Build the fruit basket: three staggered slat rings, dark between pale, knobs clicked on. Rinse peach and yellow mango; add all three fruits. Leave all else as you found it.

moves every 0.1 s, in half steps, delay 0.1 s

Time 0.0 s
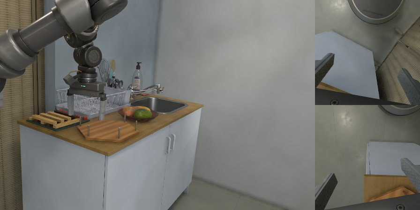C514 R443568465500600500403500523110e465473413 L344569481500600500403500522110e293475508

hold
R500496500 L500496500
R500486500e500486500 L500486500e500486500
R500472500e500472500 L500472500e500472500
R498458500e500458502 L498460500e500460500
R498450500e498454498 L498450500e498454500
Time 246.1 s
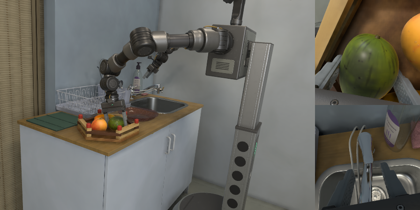C514 R480566748446581522538500593046e571482750 L459605552524597496404524514081e484498531

hold
hold
hold
hold
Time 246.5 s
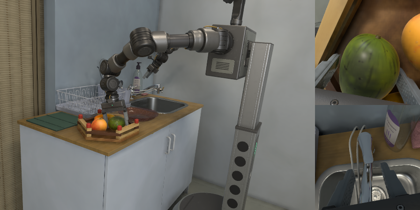C514 R480566748446581522538500593046e571482750 L459605552524597496404524514094e484498531

L500498500
hold
L498492500
L496484500
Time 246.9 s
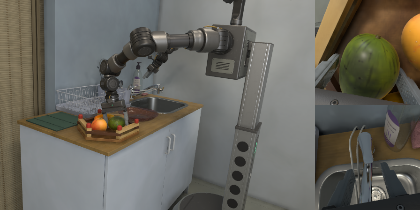C514 R480566748446581522538500593046e571482750 L459604552524597496404524514094e484498531

L492466502
L488442501
L488422503
L494414504
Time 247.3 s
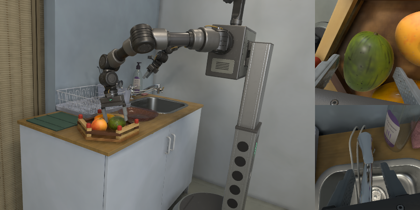C514 R480566748446581522538500593046e571482750 L457594552524597496404524514094e485492529

L514414507
L538414506
L558424505
L566434506e527458455
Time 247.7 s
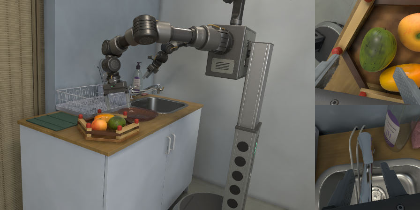C514 R480567748446581522538500593046e571482750 L461580554523597496404524514094e487485524

L558450505
L542466504
L522482503
L508492502
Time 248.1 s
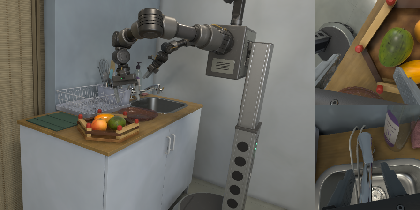C514 R480566748445581522538500593046e571482750 L472570555523597496404524514094e492479516

hold
hold
hold
hold
